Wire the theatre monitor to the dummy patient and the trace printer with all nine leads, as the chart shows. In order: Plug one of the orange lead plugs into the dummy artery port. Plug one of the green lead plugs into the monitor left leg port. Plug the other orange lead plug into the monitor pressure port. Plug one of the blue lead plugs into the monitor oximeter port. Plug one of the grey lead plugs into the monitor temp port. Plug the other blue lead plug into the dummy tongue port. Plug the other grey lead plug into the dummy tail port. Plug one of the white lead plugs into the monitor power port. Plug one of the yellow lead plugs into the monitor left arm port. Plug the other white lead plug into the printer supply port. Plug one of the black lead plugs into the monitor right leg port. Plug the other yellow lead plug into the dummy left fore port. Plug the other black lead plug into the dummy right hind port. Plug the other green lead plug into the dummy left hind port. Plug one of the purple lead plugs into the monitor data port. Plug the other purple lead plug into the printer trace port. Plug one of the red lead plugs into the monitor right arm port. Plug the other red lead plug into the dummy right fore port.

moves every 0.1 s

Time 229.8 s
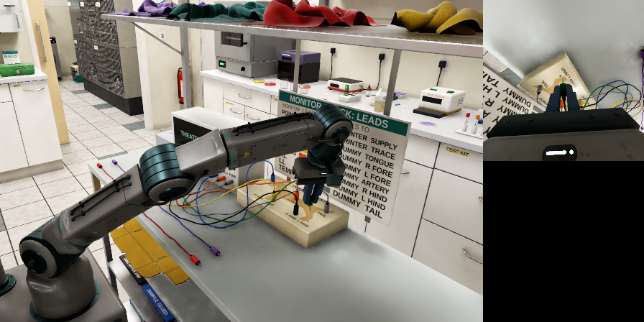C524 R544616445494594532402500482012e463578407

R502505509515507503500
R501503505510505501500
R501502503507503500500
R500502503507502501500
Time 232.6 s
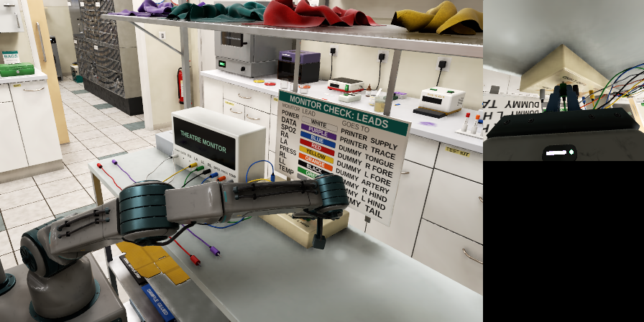C524 R545629449502568573400500502012e459585382

R500510501
R500511501
R500513501
R500512501
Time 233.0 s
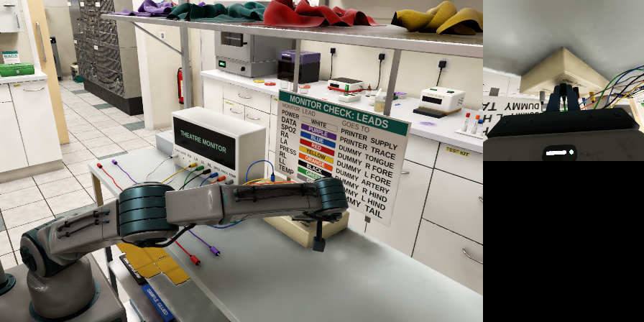C524 R545631449502568574400501502012e459586382

R500514501
R501501501500500500500
R500501501499500501500
hold
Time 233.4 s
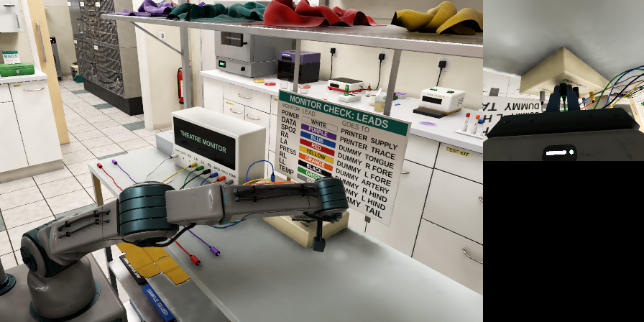C524 R545631449502568574400500502012e459586382

hold
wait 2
R500502501499500500500
R500503501
hold
